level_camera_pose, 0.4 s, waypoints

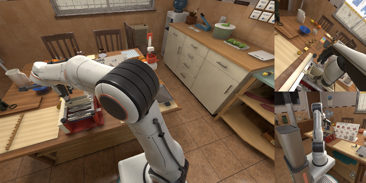R -434 526 474, -1 100 1, -40 -1 92, 60, tips 17 18 177, 34 99 178, 9 99 178, -14 57 93, -30 55 85. Base. Head -18 46. Camera 725, 0 72 70, 100 0 0
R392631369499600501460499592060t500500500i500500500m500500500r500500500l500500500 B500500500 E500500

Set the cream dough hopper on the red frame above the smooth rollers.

R371635376499600501451498587041t505519498i499501499m500500499r500500494l501501494 E501500
